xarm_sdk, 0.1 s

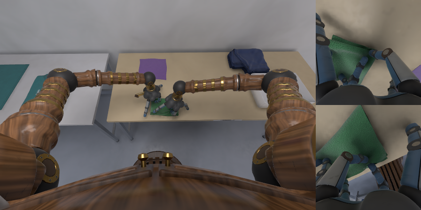R 510 -117 832, -3 9 -100, -99 -11 2, 3, tips 0 -14 173, 129 0 170, 0 9 170, -129 0 171. L 602 14 829, 4 -8 -100, 46 88 -5, 12, tips 0 16 179, 145 0 159, 0 -16 179, -143 0 160. Base. Camera 101 -3 1704, 47 -1 -88, -3 -100 0
right.set_servo_cartesian([510.2, -116.9, 832.1, 178.9, 5.2, -83.9])
right.set_gripper_position(15)
right.move_thumb(0.0, -13.8, 172.7)
right.move_index(128.9, 0.2, 169.5)
right.move_middle(0.1, 9.2, 170.3)
right.move_ring(-129.5, 0.2, 170.7)
left.set_servo_cartesian([602.2, 13.6, 828.9, -177.0, 3.9, 152.5])
left.set_gripper_position(51)
left.move_thumb(0.0, 15.6, 178.9)
left.move_index(144.7, -0.1, 158.8)
left.move_middle(0.0, -15.6, 178.6)
left.move_ring(-142.9, 0.0, 160.3)
base.move(0.0, 0.0, 0.0)

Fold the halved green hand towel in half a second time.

right.set_servo_cartesian([513.3, -116.4, 832.4, 178.9, 5.2, -83.9])
right.set_gripper_position(1)
right.move_thumb(0.0, -9.3, 171.7)
right.move_index(120.9, 0.2, 173.5)
right.move_middle(0.1, 4.2, 168.3)
right.move_ring(-126.9, 0.2, 172.2)
left.set_servo_cartesian([602.2, 14.3, 825.9, -177.1, 3.8, 152.5])
left.set_gripper_position(98)
left.move_thumb(0.0, 21.6, 180.9)
left.move_index(146.8, -0.1, 157.0)
left.move_middle(0.0, -20.6, 181.5)
left.move_ring(-147.3, 0.0, 156.0)
base.move(0.1, 0.0, 0.0)
